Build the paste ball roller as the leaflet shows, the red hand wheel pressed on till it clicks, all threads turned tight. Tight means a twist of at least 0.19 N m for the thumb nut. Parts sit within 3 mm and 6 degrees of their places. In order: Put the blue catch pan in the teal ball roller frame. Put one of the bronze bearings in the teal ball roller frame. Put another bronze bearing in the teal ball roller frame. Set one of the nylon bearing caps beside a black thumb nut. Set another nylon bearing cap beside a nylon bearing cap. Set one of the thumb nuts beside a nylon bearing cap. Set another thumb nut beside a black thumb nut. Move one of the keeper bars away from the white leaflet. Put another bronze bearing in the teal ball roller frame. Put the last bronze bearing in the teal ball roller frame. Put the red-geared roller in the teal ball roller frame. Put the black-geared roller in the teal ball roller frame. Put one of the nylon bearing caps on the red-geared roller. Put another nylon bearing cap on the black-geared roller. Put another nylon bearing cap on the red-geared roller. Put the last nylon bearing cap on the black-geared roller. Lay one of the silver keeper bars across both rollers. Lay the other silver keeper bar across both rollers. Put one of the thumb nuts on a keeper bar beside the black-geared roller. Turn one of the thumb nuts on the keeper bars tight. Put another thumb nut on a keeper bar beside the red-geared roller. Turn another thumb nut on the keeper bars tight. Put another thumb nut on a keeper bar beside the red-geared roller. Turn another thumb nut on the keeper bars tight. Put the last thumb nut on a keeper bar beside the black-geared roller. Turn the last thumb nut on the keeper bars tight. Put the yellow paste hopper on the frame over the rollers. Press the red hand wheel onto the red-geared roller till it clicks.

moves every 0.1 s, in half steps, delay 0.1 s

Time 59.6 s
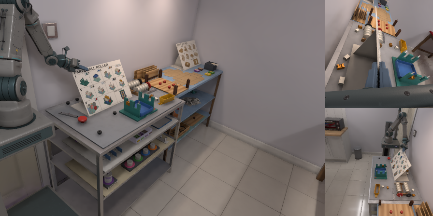C528 R395634595568544559573451453003e344533516

R511498491
R510498490e494498500
R510498490
R508500491500502497500
R508498494
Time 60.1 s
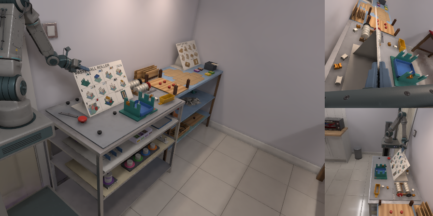C528 R397634593568544559573451452003e344532516

hold
hold
hold
R507498493
R514498485501502499500
